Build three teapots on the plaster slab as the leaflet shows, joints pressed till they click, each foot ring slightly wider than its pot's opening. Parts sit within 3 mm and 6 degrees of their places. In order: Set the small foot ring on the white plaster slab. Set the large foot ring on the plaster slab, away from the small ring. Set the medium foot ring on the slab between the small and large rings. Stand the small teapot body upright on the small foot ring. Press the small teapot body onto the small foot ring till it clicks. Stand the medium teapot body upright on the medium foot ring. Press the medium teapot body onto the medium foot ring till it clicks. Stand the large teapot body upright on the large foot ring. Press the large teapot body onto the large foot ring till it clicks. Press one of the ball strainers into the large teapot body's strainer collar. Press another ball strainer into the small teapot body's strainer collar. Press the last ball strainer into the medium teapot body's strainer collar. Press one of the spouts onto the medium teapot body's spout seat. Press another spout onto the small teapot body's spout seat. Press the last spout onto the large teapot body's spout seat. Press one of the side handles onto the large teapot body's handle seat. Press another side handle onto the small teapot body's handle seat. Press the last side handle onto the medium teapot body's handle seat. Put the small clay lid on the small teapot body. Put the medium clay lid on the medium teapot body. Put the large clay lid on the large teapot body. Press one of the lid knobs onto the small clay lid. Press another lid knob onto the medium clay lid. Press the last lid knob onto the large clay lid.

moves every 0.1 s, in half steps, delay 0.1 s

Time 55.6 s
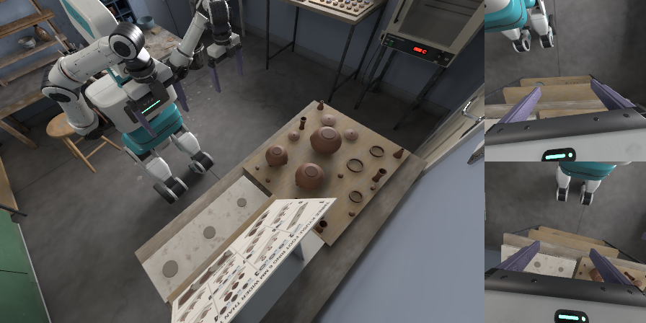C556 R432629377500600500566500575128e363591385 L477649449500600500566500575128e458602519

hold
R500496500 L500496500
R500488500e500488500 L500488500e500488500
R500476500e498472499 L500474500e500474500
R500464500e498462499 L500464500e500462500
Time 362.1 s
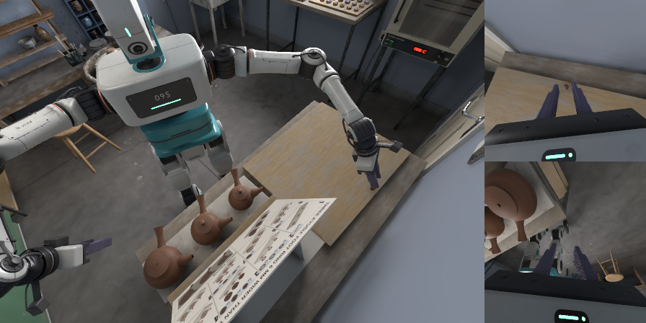C556 R380662290497590543400500493045e337592321 L611692345545587478455500411033e554621429

hold
hold
hold
L505516498
L510532498498500499500
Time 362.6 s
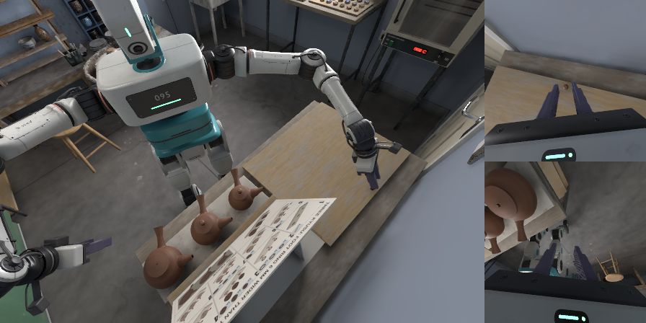C556 R380662290498590543400500493045e337593321 L611692344545587478455500411033e554621428

L509538495
L509534495
L506526496
L504520497
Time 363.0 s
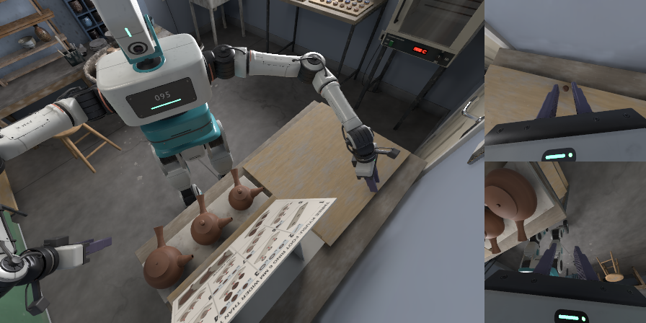C556 R380662290498590542400501493045e337593321 L613699343545586477455500411033e553624426

L503510499
hold
hold
L498500499500500500467
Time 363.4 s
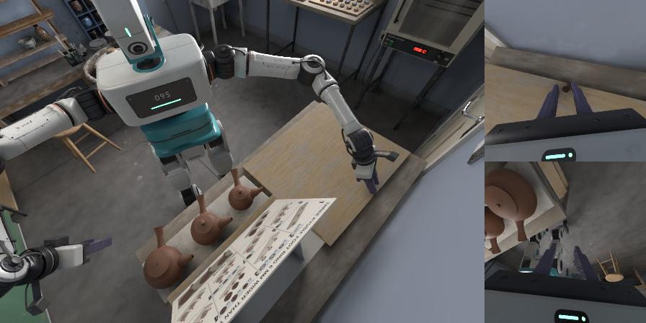C556 R380662290498590543400501493045e337593321 L614702343545586477455500411033e553625425

L500500500
hold
hold
hold
hold
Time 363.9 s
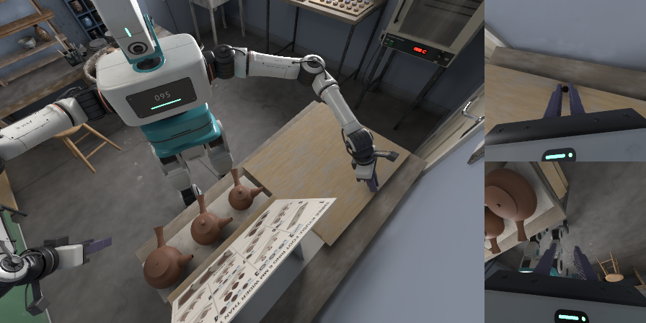C556 R380662290498590543400501493045e337593321 L614702343545586477455500411016e553625425

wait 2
L500494500
L500486500
L500478500
L496470500500502500500
L471450502500508500500
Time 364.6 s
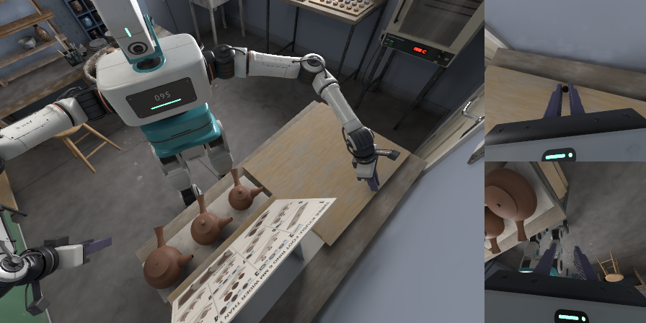C556 R380662290498590543400501493045e337593321 L614700343545586477455500411016e553624425

L442434502500514500500
L421436503500518500500
L408448503502522501500
L400458502501524503500
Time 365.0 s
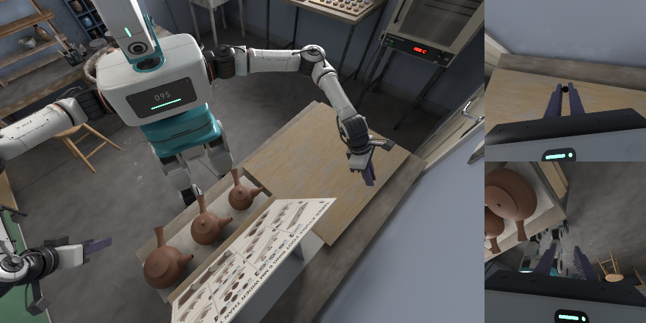C556 R380662290498590543400501493045e337593321 L603687343543586473447500415016e554620434

L396462500501524503500
L394466499502524501500
L393470498502526501500
L392472494499526502500
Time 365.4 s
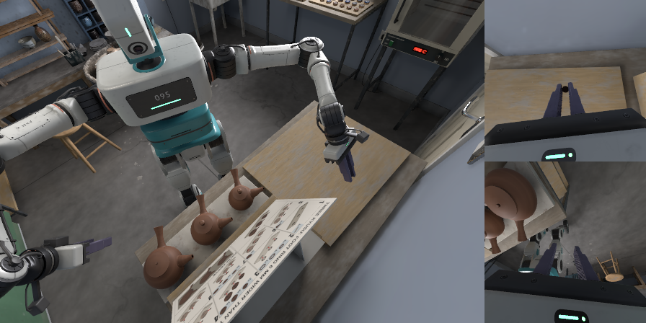C556 R380662290498590543400501493045e337593321 L581678344538586466433500426016e554618442

L393474492499524502500
L391476491502524501500
Re502500501 L391476487502524501500e502490481
L392476485501524503500
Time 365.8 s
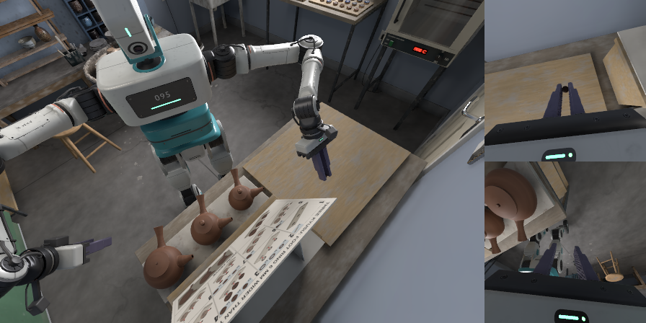C556 R380662290497590543400500493045e337593321 L557672342531586459420500440016e554617443

L393476483501524503500
L393480479500524500500
L395480475500524500500
L395482473502526501500
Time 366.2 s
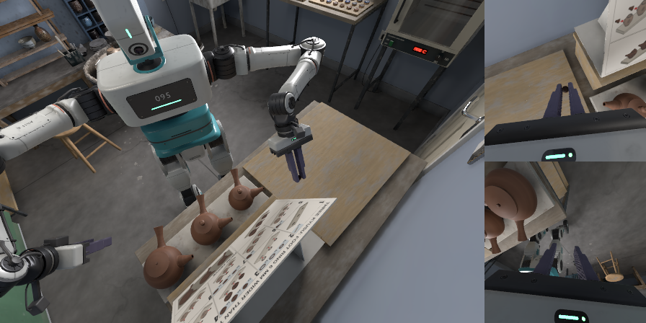C556 R380662290498590543400501493045e337593321 L534667338523586455411500455016e554615434

L395482469501526503500e493486430
L394484466499524502500
L396482463500524500500
L400484460500524500500
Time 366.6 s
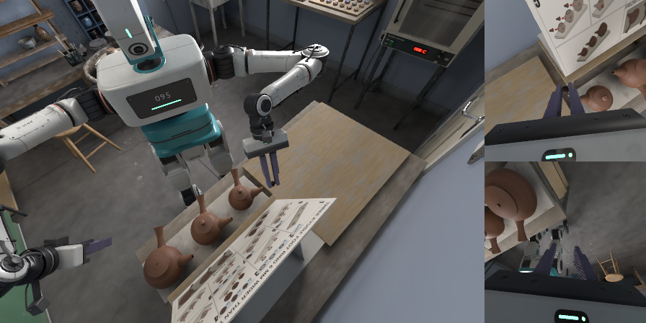C556 R380662290497591542400500493045e337592321 L511663331514586452404500472016e553613418

L400486458499524502500
L399488455499524502500e462488416
L401488452500524500500e458484419
L403488448498524499500
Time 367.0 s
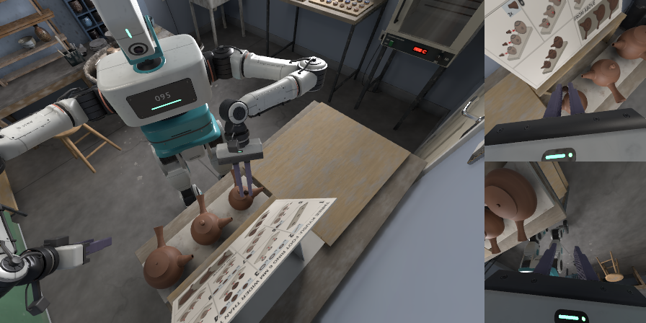C556 R380662290497591542400500493045e337592321 L489660322505587450400500490016e546611399

L406490447497524501500
L406490445499524502500
L408492442499524502500
L409494440499524502500
